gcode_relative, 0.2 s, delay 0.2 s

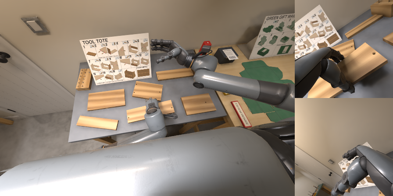R 508 -113 362, -1 100 0, 100 1 0, 96, tips 17 -11 123, 28 100 125, 6 105 125, -18 105 121. L 349 -95 73, 2 -11 -99, -100 -4 -2, 75, tips 17 -1 125, 28 -92 125, 6 -93 125, -17 -93 121. Base. Head -9 62. Camera 114 -10 698, 46 -7 -89, -16 -99 0

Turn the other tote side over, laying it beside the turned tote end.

T2 G91 G1 X-2.1 Y-2.1 Z-3.5 A1.3 B-0.1 C0.1 S59.7
